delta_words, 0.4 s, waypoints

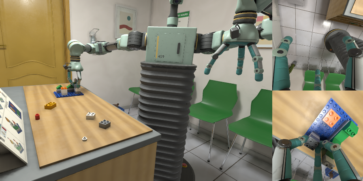R -380 229 1013, 1 100 -8, -68 6 73, 18, tips 0 -36 146, 3 6 145, -7 5 144. L 326 49 526, 0 100 0, -97 0 22, 142, tips 0 82 147, 71 -41 147, -71 -41 147. Base. Camera 298, 1 23 97, 100 -6 0

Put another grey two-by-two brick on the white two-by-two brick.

R down 14 away 3 tipaway 0 open 4t500529488i472480472m527483476 L right 1 B500500500
